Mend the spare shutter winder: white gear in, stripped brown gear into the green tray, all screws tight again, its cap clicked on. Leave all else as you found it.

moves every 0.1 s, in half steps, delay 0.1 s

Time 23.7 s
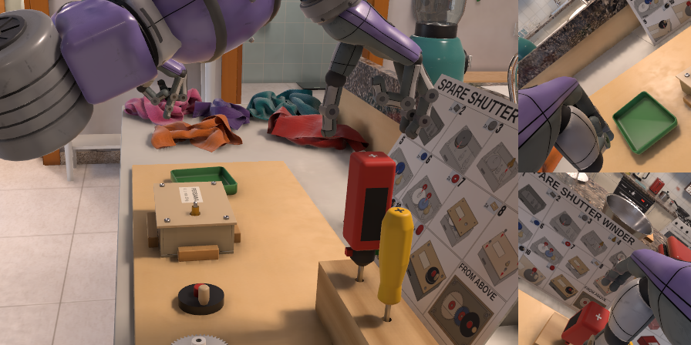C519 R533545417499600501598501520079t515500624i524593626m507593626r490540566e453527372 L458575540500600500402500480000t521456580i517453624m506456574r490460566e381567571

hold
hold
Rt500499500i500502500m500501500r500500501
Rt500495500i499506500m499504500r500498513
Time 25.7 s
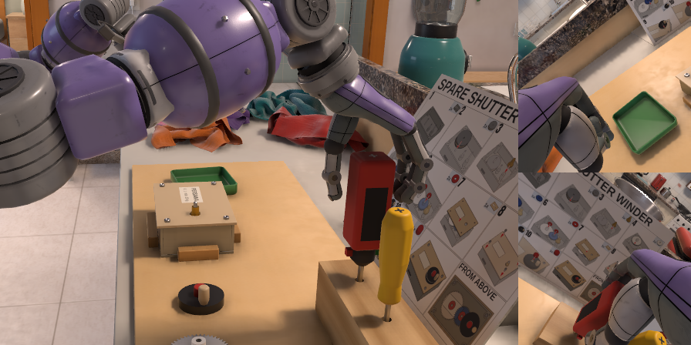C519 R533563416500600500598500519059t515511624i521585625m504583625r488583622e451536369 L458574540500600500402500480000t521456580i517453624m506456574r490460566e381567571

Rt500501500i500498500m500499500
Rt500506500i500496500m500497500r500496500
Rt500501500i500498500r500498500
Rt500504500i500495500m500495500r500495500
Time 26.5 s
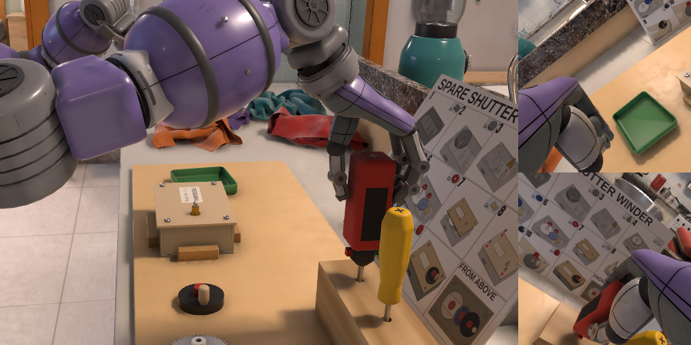C519 R533563416500600500598500519042t515519624i521576625m504575625r488576622e451536369 L458574540500600500402500480000t521456580i517453624m506456574r490460566e381567571

Rt500499500i500495500m500495500r500495500
Ri500498500m500500499r500495500
Rt501518496i500492498m500496498r500498500
Rt503536489i500484495m500493497r500497499
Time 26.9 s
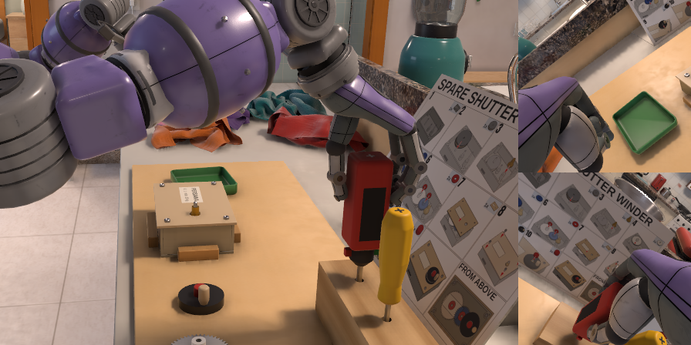C519 R533563416500600500598500519041t515517625i521572625m504572625r488571622e451536369 L458574540500600500402500480000t521456580i517453624m506456574r490460566e381567571

Rt504545483i500477493m500488496r500493498
Rt504541484m500487496
Rt503541484i499475492m501486496
Rr501492498
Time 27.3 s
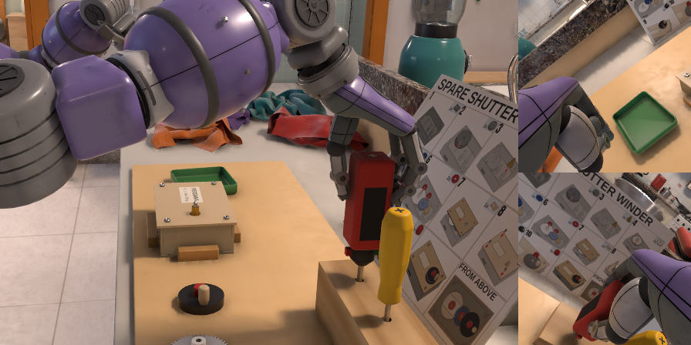C519 R533563416500600500598500519036t516521624i521572625m504572625r487571622e451536369 L458574540500600500402500480000t521456580i517453624m506456574r490460566e381567571

hold
hold
R500470500
R500440500
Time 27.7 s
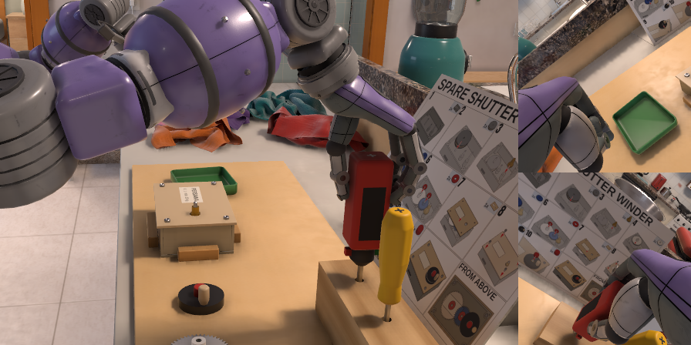C519 R533563416500600500598501519036t517521624i520572625m504571625r488570621e451536369 L458574540500600500402500480000t521456580i517453624m506456574r490460566e381567571

R500420500
R497420503
R486426518
R474438534t501542483
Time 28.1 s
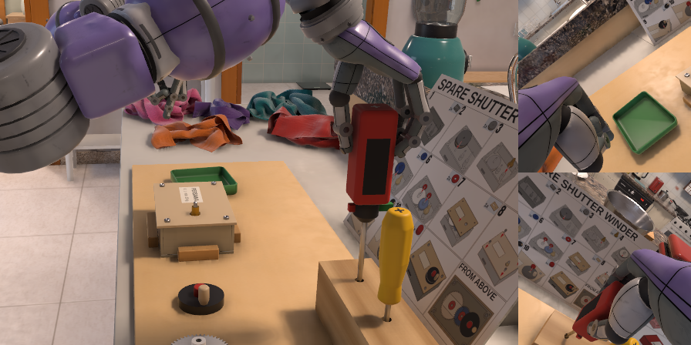C519 R533547417500600500598500519036t517521624i520571625m504571625r488570621e453530371 L458574540500600500402500480000t521456580i517453624m506456574r490460566e381567571

R453464559500498500500
R438490575500496500500
R431506584
R432506583500498500500
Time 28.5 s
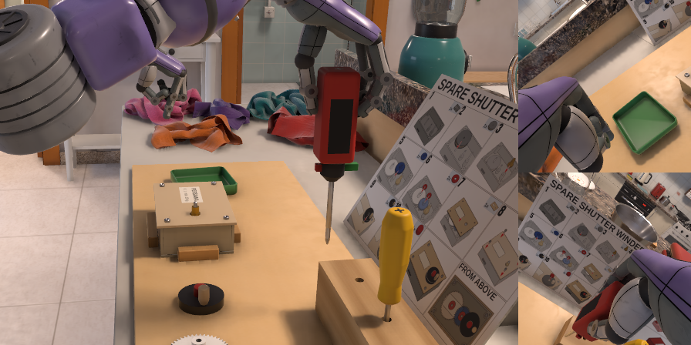C519 R522542430500600500598500521036t517521624i520571625m504571625r488570621e453526373 L458574540500600500402500480000t521456580i517453624m506456574r490460566e381567571

R429506586500496500500
R431506584
R432506583501498501500
R432504583501496501500
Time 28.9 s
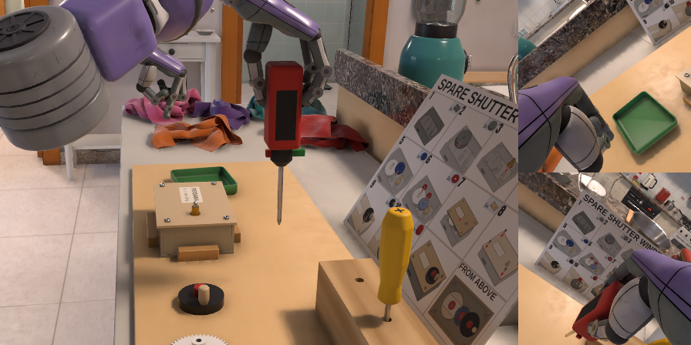C519 R507543448501600500597499523036t517521624i520571625m504571625r488570621e456527378 L458574540500600500402500480000t521456580i517453624m506456574r490460566e381567571

R432504583t500542483
R435506580500496500500
R452516560
R470524535
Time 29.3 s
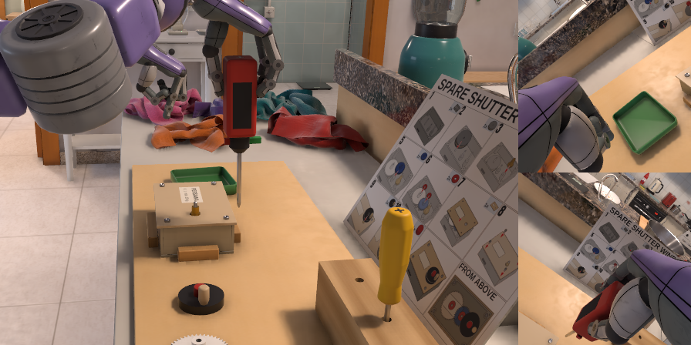C519 R493545465501600501597499525036t516521624i520571625m504571625r488570621e459526387 L458574540500600500402500480000t521456580i517453624m506456574r490460566e381567571

R488518514
hold
hold
R496500498
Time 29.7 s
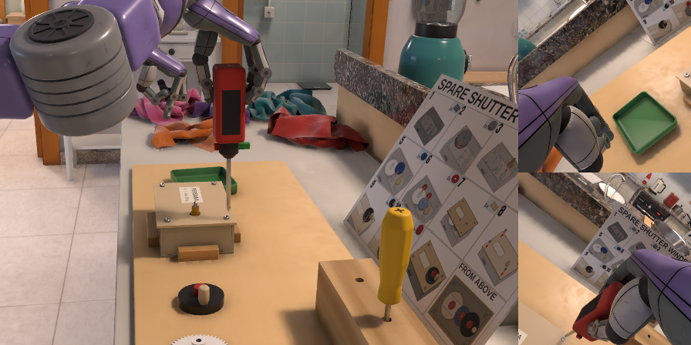C519 R491548467501600501597499525036t516521624i520571625m504571625r488570621e460527390 L458574540500600500402500480000t521456580i517453624m506456574r490460566e381567571

R493504498
R494504497
R499504499
R500508500
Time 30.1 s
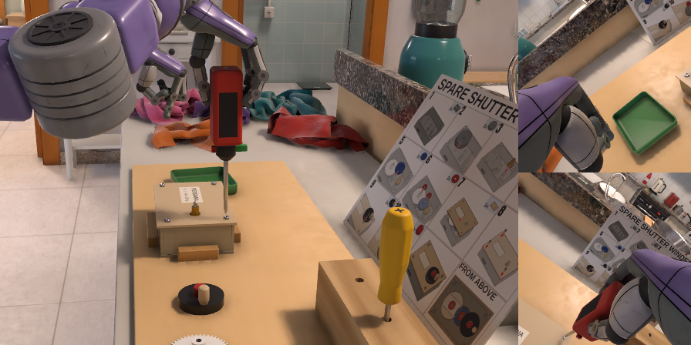C519 R490549467501600501597499525036t516521624i520571625m504571625r488570621e460528390 L458574540500600500402500480000t521456580i517453624m506456574r490460566e381567571

R500512500t499542483
R499514499
R499512499
R500512500
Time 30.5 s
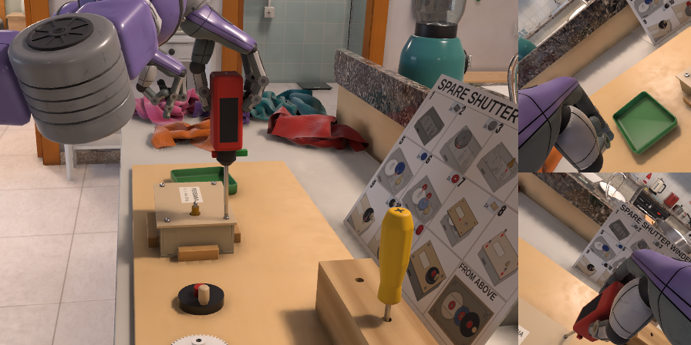C519 R490551467501600501597499525036t515521624i520571625m504571625r488571621e459529389 L458574540500600500402500480000t521456580i517453624m506456574r490460566e381567571

hold
hold
hold
hold
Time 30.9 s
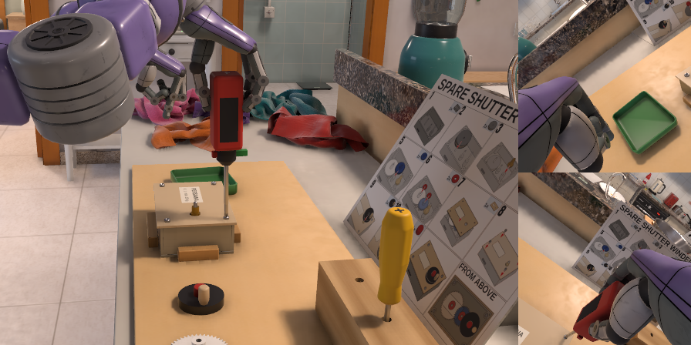C519 R490551467501600501597499525036t514521624i520571625m504571625r488571621e460529389 L458574540500600500402500480000t521456580i517453624m506456574r490460566e381567571

hold
hold
hold
hold
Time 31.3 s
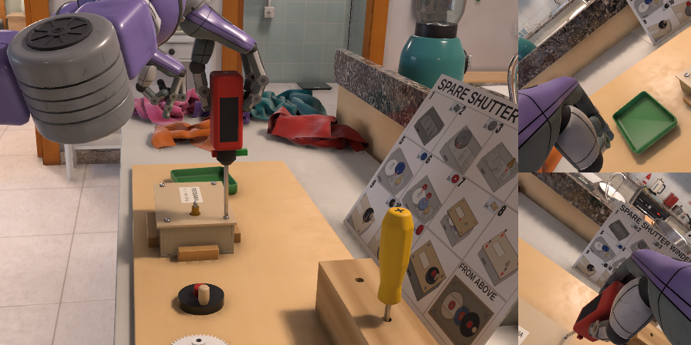C519 R490551467501600501597498525036t514521624i520571625m504571625r488571621e459529389 L458574540500600500402500480000t521456580i517453624m506456574r490460566e381567571

hold
hold
hold
hold
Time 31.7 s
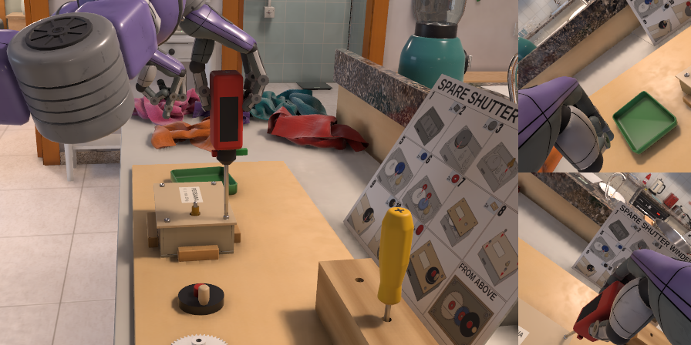C519 R490551467501600501597498525036t514521624i520571625m504571625r488571621e460529389 L458574540500600500402500480000t521456580i517453624m506456574r490460566e381567571

hold
hold
R500514500
hold
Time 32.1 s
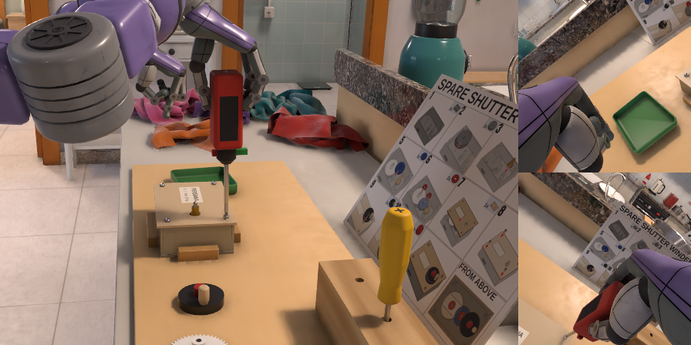C519 R490551467501600501597498525036t514521624i520571625m504571625r488571621e460529389 L458574540500600500402500480000t521456580i517453624m506456574r490460566e381567571

hold
hold
hold
hold
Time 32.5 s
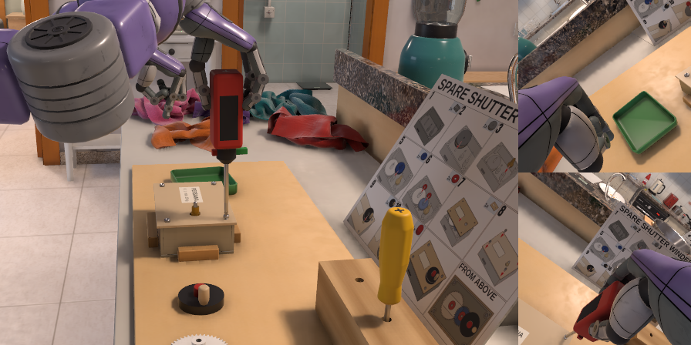C519 R490550467501600501597498525036t514521624i520571625m504571625r488571621e460529389 L458574540500600500402500480000t521456580i517453624m506456574r490460566e381567571

hold
hold
hold
Rt502542483i500477493
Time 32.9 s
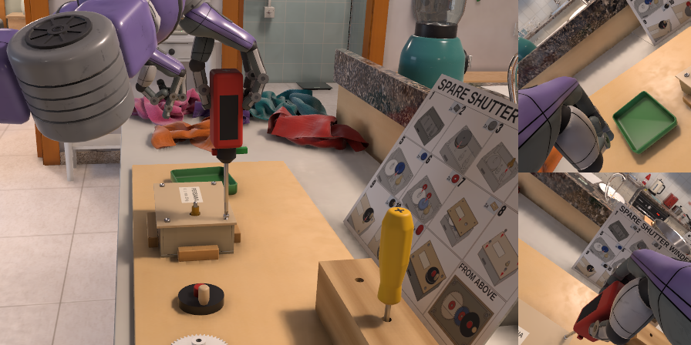C519 R490550467501600501597498525036t514521624i520571625m504571625r488571621e460529389 L458574540501600500402500480000t521456580i517453624m506456574r490460566e381567571

hold
hold
hold
hold
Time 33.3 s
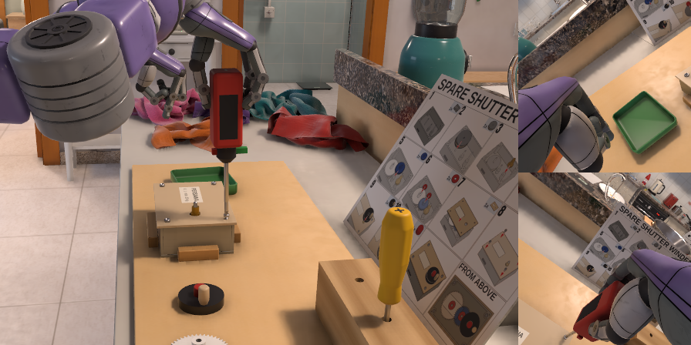C519 R490550467501600501597498525036t515521624i521571625m504571625r488571621e460529389 L458574540500600500402500480000t521456580i517453624m506456574r490460566e381567571

R501516499
R501514499
hold
R499512499
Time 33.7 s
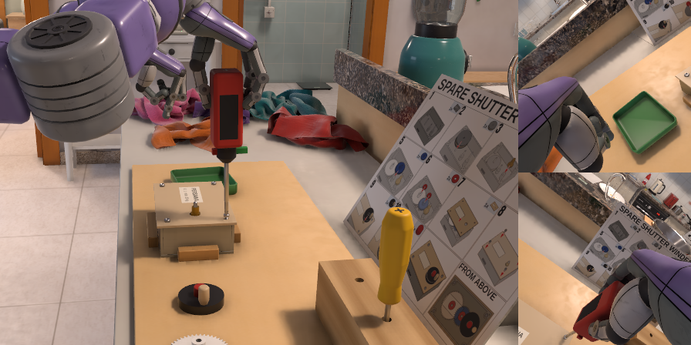C519 R490550467501600501597499525036t515521624i521571625m504571625r488571621e460528389 L458574540500600500402500480000t521456580i517453624m506456574r490460566e381567571

hold
hold
hold
hold
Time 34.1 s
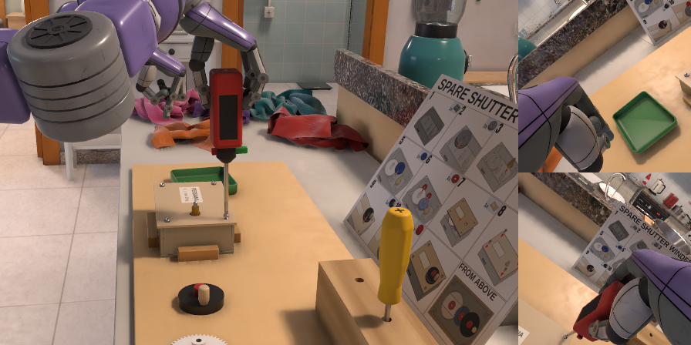C519 R490550467501600501597499525036t515521624i521571625m504571625r488571621e460528389 L458574540500600500402500480000t521456580i517453624m506456574r490460566e381567571

hold
hold
hold
hold
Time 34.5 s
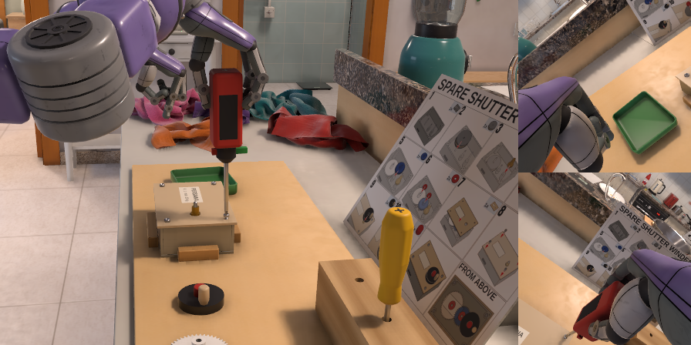C519 R490550467501600501597498525036t515521624i521571625m504571625r488571621e460528389 L458574540500600500402500480000t521456580i517453624m506456574r490460566e381567571

hold
hold
hold
R500500500
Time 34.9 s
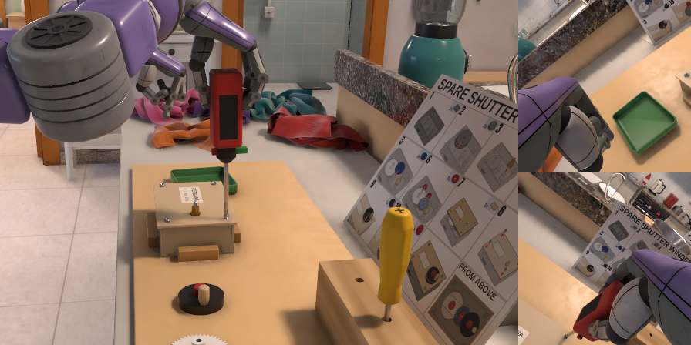C519 R490550467501600501597498525036t515521624i521571625m504571625r488571621e460528389 L458574540500600500402500480000t521456580i517453624m506456574r490460566e381567571

R500486503
R498472518499500501500
R494464538
R488476565
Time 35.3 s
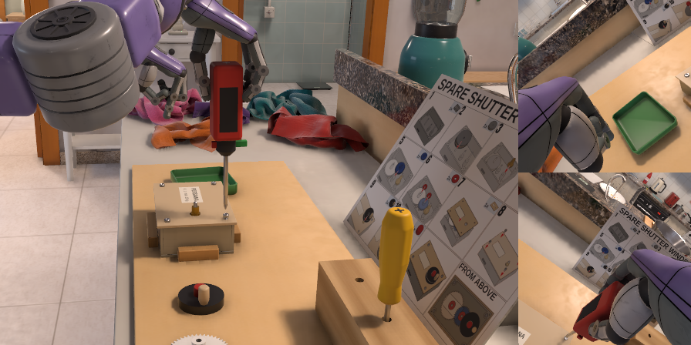C519 R489547469500600500597500525036t515521624i521571625m504571625r488571622e460527391 L458574540500600500402500480000t521456580i517453624m506456574r490460566e381567571

R486490586500500503500
R484498595
R483498594e497474583 Le500502500
R483496594500500500500e490466582
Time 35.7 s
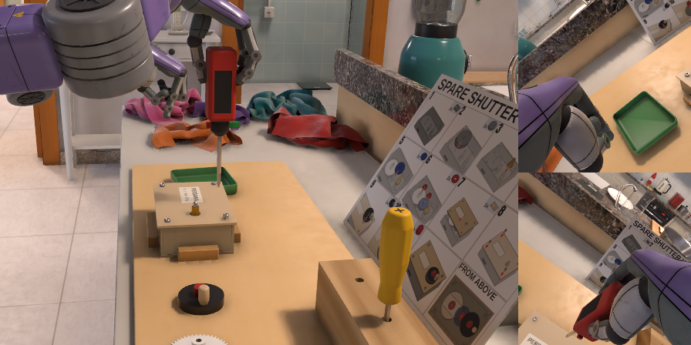C519 R486545490498600500597502525036t515521624i521571625m504571625r488571622e461521412 L458574540500600500402500480000t521456580i517453624m506456574r490460566e381567571

R484500587e486470577
R488512565e490492555
R495520534500500500500
R499514511
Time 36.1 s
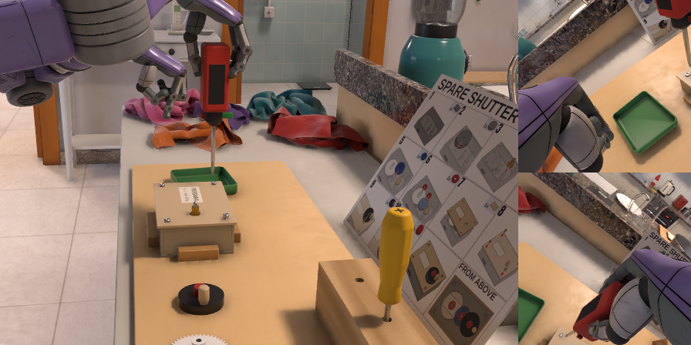C519 R483546503498600499597502525036t515521624i521571625m504571625r488571622e459517423 L458574541500600500402500480000t521456580i517453624m506456574r490460566e381567571

hold
hold
hold
R503504500
R504508502
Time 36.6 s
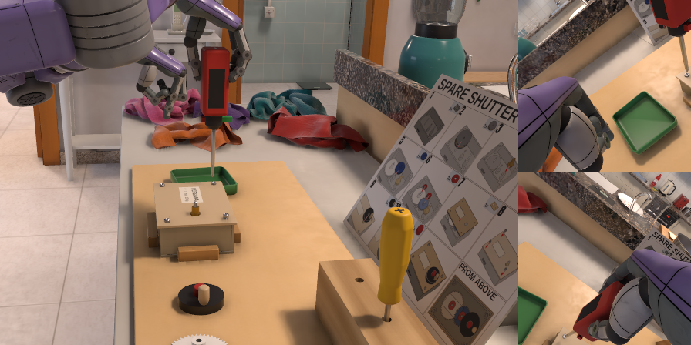C519 R483548504498600500597502525036t515521624i521571625m504571625r488571622e459519424 L458574540500600500402500480000t521456580i517453624m506456574r490460566e381567571

R503508500
R500506500
R500508500
R500510500
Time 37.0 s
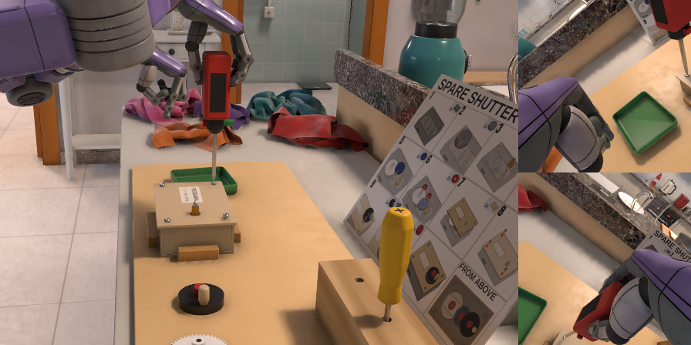C519 R484550504498600499597502525036t515521624i521571625m504571625r488571622e459520424 L458574540500600500402500480000t521456580i517453624m506456574r490460566e381567571

R500512500
R500514500
R500514500
hold
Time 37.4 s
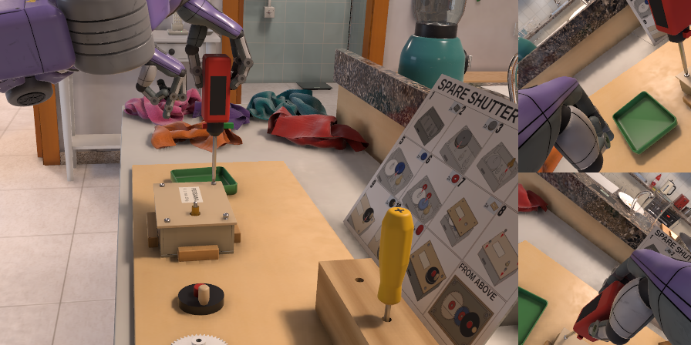C519 R484551504498600500597502525036t515521624i521571625m504571625r488571622e459520424 L458574540500600500402500480000t521456580i517453624m506456574r490460566e381567571

hold
hold
hold
hold
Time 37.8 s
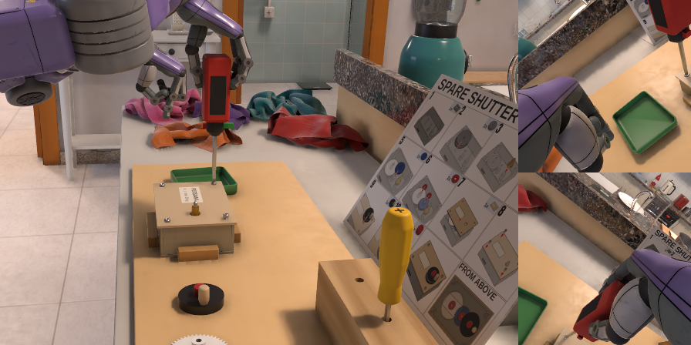C519 R484551504498600500597502525036t515521624i521571625m504571625r488571621e459520424 L458574540500600500402500480000t521456580i517453624m506456574r490460566e381567571

hold
hold
hold
hold
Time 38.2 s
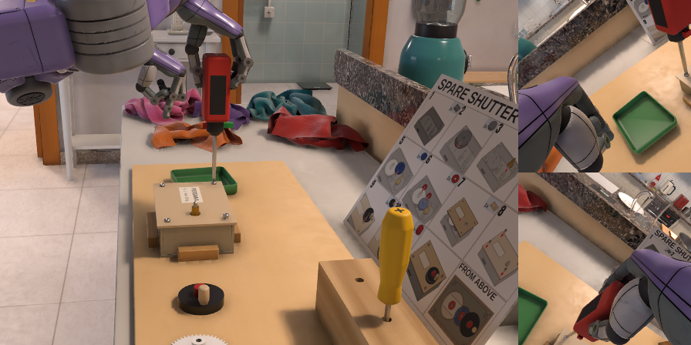C519 R484551504498600500597501525036t515521624i521571625m504571625r488571621e459520424 L458574540500600500402500480000t521456580i517453624m506456574r490460566e381567571

hold
hold
hold
hold
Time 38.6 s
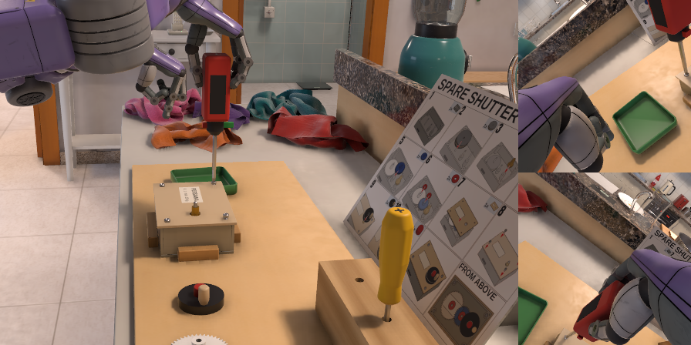C519 R484551504499600500597501525036t515521624i521571625m504571625r488571621e459520424 L458574540500600500402500480000t521456580i517453624m506456574r490460566e381567571

hold
hold
hold
R500516500
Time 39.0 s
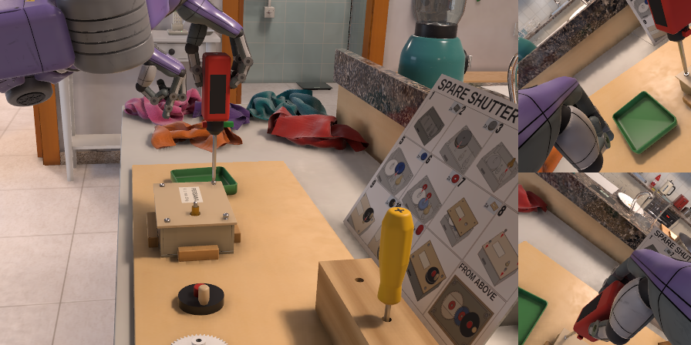C519 R484550504499600500597501525036t515521624i521571625m504571625r488571621e459520424 L458574540501600500402500480000t521456580i517453624m506456574r490460566e381567571

hold
hold
hold
hold
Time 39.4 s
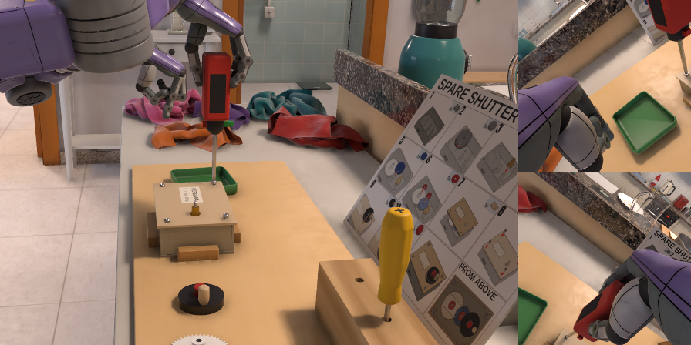C519 R484550504499600500597501525036t515521624i521571625m504571625r488571621e459520424 L458574540500600500402500480000t521456580i517453624m506456574r490460566e381567571

hold
R501518499
hold
hold
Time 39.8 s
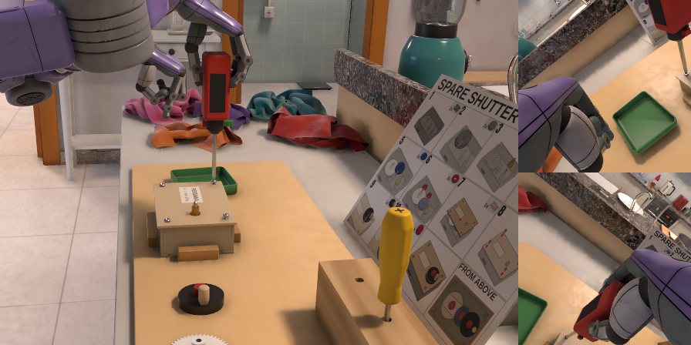C519 R484550504499600500597501525036t515521624i521571625m504571625r488571621e459520424 L458574540501600500402500480000t521456580i517453624m506456574r490460566e381567571

hold
hold
hold
hold
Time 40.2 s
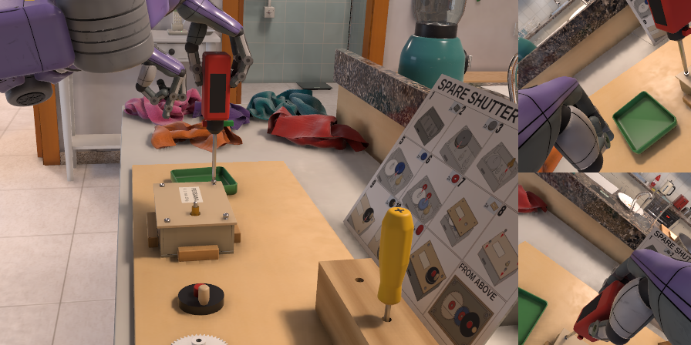C519 R484550504499600500597501525036t515521624i521571625m504571625r488571621e459520424 L458574540501600500402500480000t521456580i517453624m506456574r490460566e381567571

R501516499
hold
R500514500
Rt502542483m500486495
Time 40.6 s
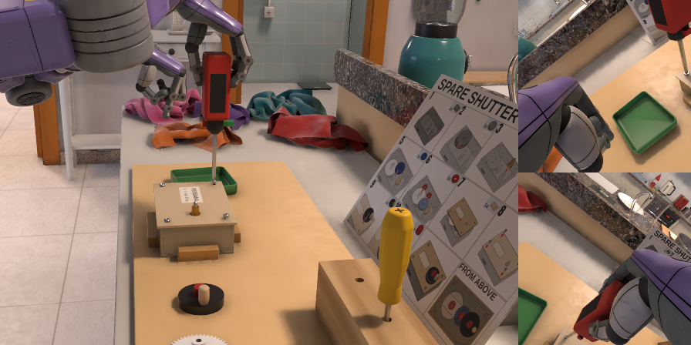C519 R484550504498600500597502525036t515521624i521571625m504571625r488571621e459520424 L458574540500600500402500480000t521456580i517453624m506456574r490460566e381567571

hold
hold
R501514499
hold
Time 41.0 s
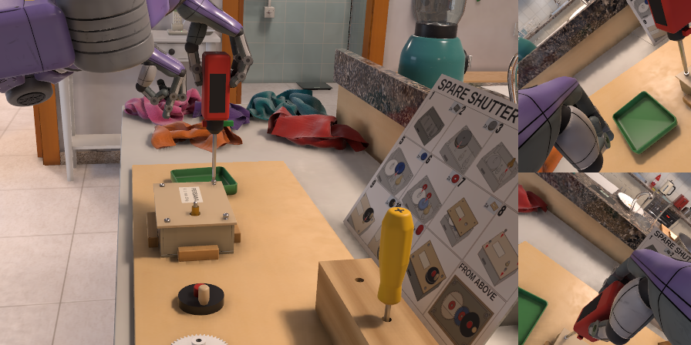C519 R484550504498600500597502525036t515521624i521571625m504571624r488571621e459520424 L458574540500600500402500480000t521456580i517453624m506456574r490460566e381567571

hold
hold
hold
hold
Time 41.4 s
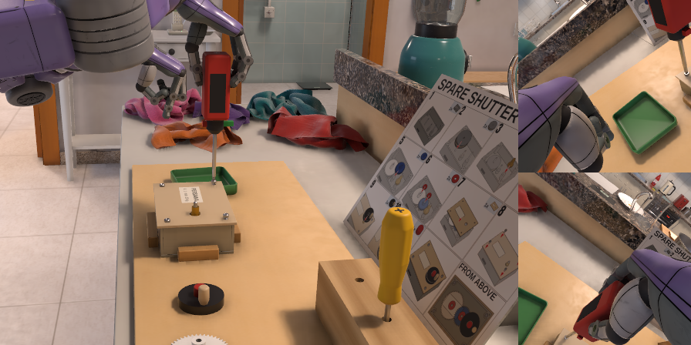C519 R484550504498600500597502525036t515521624i520571625m504571624r488571621e459520424 L458574540500600500402500480000t521456580i517453624m506456574r490460566e381567571

hold
hold
hold
R500498500
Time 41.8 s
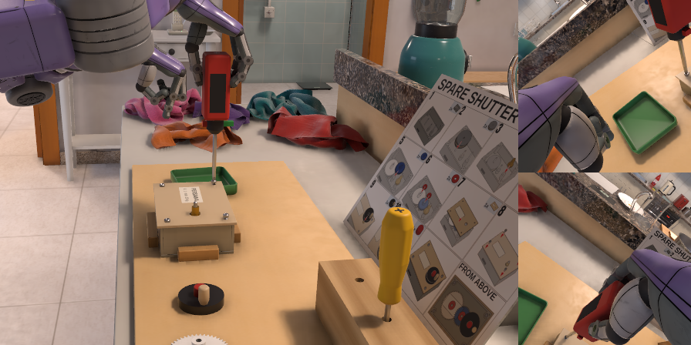C519 R484550504498600500597502525036t515521624i520571625m504571624r488571621e459520424 L458574540500600500402500480000t521456580i517453624m506456574r490460566e381567571

R496482498
R471472494
R440468487501502499500e494458484
R414478483e488436475
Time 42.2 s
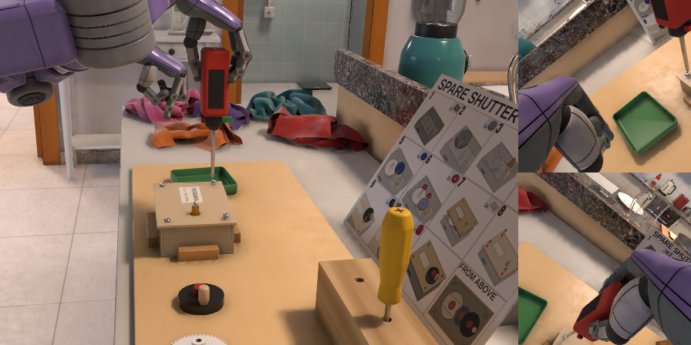C519 R482547504498600500597502525036t515521624i520571625m504571625r488571621e459518424 L458575540500600500402500480000t521456580i517453624m506456574r490460566e381567571

R406492480500504500500e483428481
R424510485e488456489
R455522489
R480516496
